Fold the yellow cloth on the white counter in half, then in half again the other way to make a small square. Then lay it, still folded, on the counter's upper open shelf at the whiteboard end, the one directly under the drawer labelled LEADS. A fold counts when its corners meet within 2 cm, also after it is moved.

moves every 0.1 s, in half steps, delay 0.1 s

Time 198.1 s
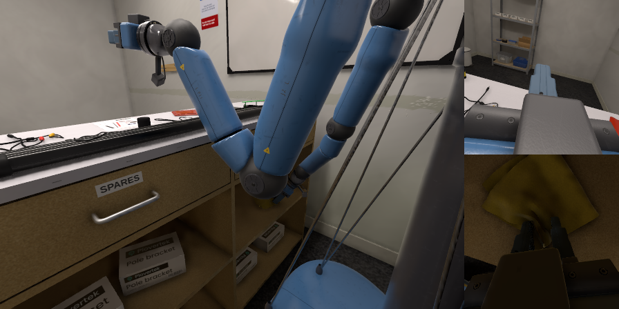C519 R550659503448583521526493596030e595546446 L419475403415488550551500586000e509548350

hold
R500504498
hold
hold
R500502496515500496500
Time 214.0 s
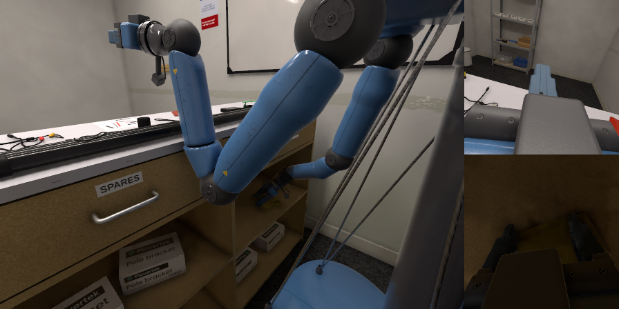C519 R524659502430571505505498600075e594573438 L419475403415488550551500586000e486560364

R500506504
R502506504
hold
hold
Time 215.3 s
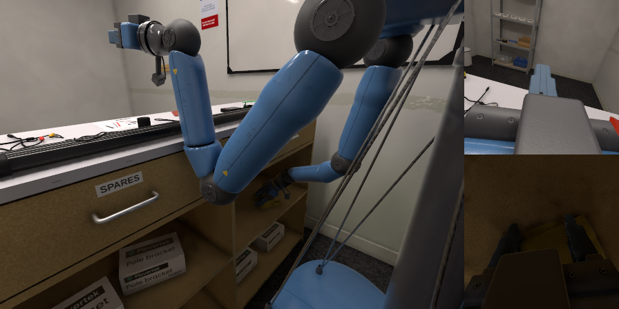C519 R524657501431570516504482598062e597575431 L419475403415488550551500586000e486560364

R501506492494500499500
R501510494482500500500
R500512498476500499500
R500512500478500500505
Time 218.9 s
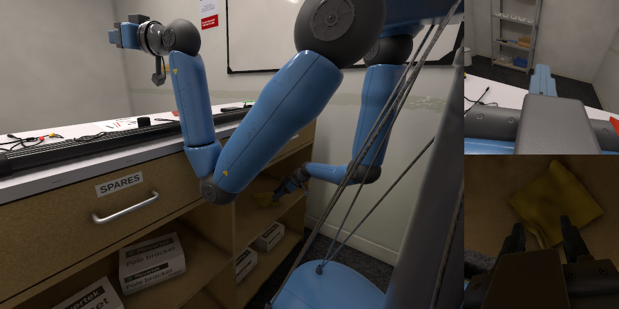C519 R548650500436574521531500595052e604576416 L419475403415488550551500586000e486560364

hold
R512500499502492504505
R527500497501484508510
R533498496503482512500
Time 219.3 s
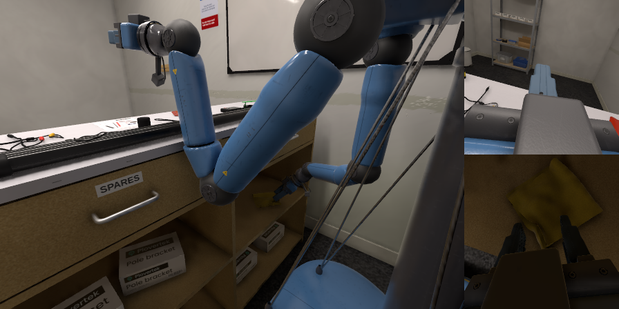C519 R550650499434573519528500596052e604576416 L419475403415488550551500586000e486560364

R530500497503482512515
R528510497501482510500
R528516497501482510505
R526518499501482510500
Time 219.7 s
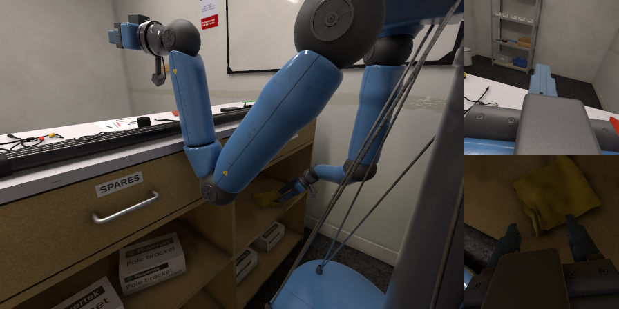C519 R557652499426566510514500599072e604576421 L419475403415488551551500586000e486560364

R524516499501482510500
R514510500501488506500
hold
R500500498
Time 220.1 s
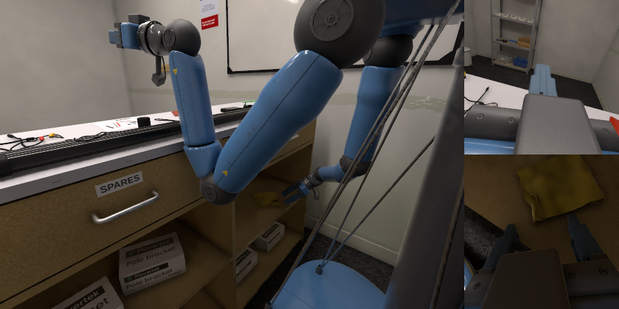C519 R561654499421561503504500600072e605575429 L419475403415488551551500586000e486560364

hold
hold
hold
R494496501498514496485
R488492501499528492478
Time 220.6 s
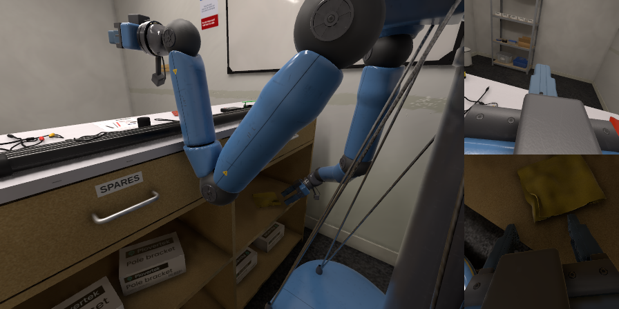C519 R561654498421561503504500600072e605575429 L419475403415488550551500586000e486560364

R486490498499534492500
R486488500499534492473
R486488500497534492500
R486490500497534492493
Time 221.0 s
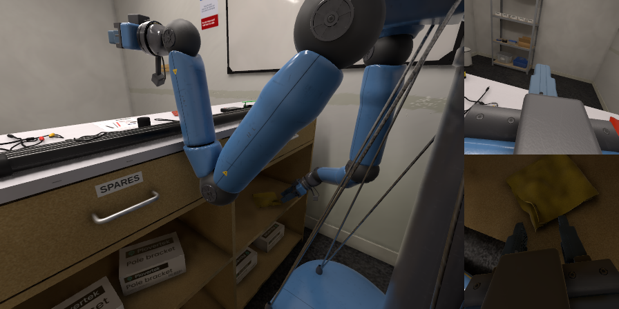C519 R558652499428567520527500596042e604576416 L419475403415488550551500586000e486560364

R488494503499534494500
R488496503498534496493
R488498503496534496500
R487498505496534496492
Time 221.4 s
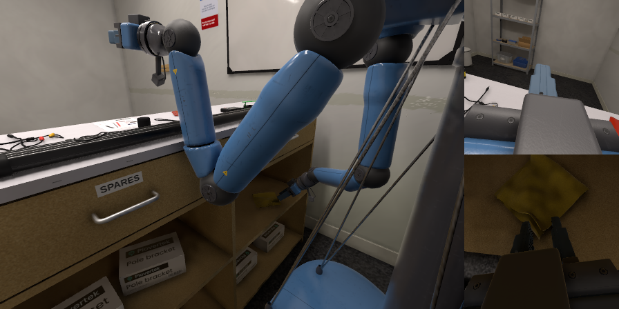C519 R555651499439571536551500586028e606576407 L419475403415488550551500586000e486560364

R487498505496534496500
R487498505496534496496
R490496503496536498500
R490498501496536498495
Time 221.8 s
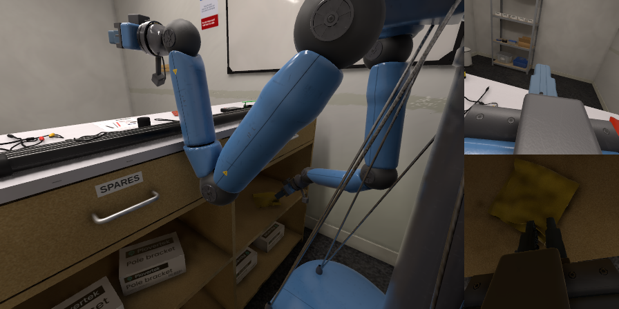C519 R552651500453574548571500570016e610575405 L419475403415488550551500586000e486560364

R492500503496532498500
R493500505496532500497
R496502504496532500500
R498502504498530498500
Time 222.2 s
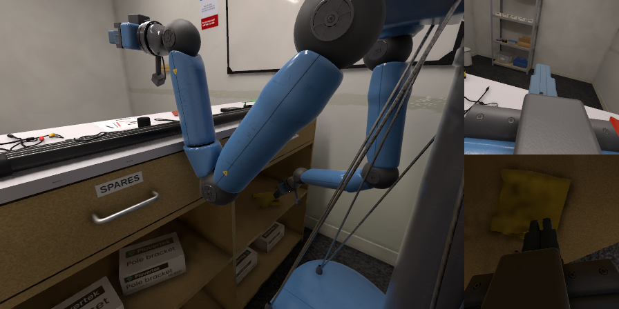C519 R550651501467576556586500551006e611575407 L419475403415488550551500586000e486560364

R497500506498530498500
R496500504498530500500
R498500502498520500500
hold
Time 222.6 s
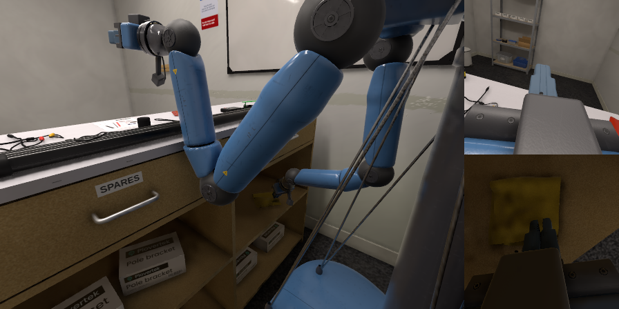C519 R550651501481577561595500530006e610576411 L419475403415488550551500586000e486560364

hold
hold
R501510506496500500500
R503520512492500499500
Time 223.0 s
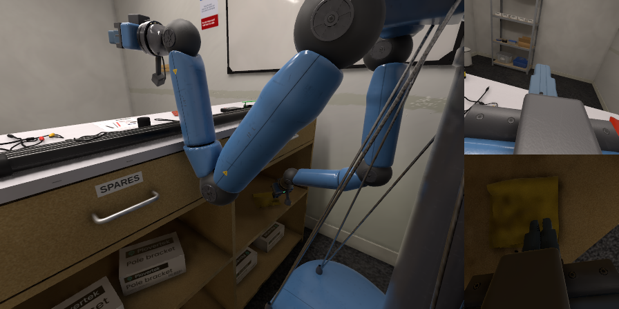C519 R550651502483578561596500527006e610576411 L419475403415488550551500586000e486560364

R503522508
R502518500496500500500
R503514494496500498500
R503514492
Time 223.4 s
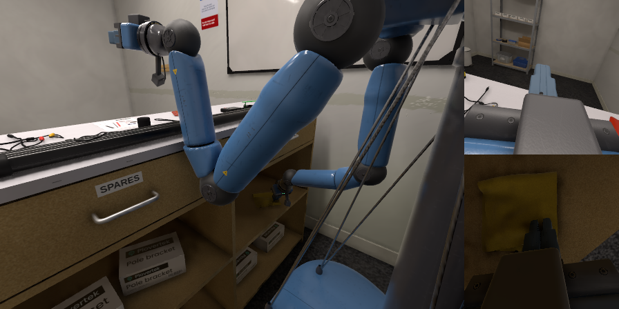C519 R550656503484580557596500527006e607576414 L419475403415488550551500586000e486560364

R501512492
R501510492500500500497
R503510492
R502508496
